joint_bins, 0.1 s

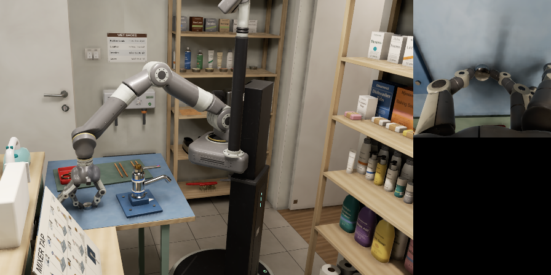R joints -49 51 8 82 -24 56 2, 432 524 24, 0 0 -100, 73 69 0, 33, tips 0 -29 176, 30 125 156, 0 27 179, -30 120 161. Torso joints 774. Base. Camera -563 1661 834, 37 -87 -33, -91 -40 5

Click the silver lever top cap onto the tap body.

128 128 128 128 128 128 128 26 128 133 126 128 124 130 128 120 124 128 125 131 128 128 128 128
